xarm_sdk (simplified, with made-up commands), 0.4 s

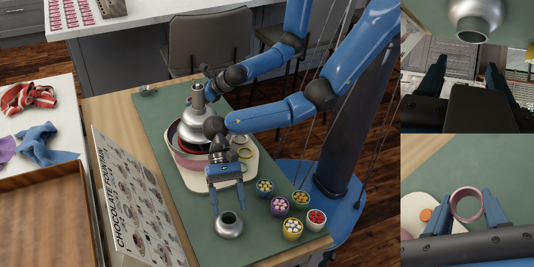R 511 -218 91, 60 -47 -64, -62 -79 0, 46. L 597 319 105, 13 76 -64, -98 17 0, 63. Base. Camera 845 814 835, -25 -72 -64, -93 36 -3
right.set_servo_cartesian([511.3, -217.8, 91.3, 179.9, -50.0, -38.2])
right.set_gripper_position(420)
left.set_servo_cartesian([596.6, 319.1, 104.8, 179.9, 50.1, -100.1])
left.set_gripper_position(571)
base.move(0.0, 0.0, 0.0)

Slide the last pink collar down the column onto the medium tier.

right.set_servo_cartesian([525.2, -160.6, 188.4, 180.0, -50.0, -31.1])
right.set_gripper_position(332)
left.set_servo_cartesian([596.7, 319.3, 104.7, 180.0, 50.1, -100.1])
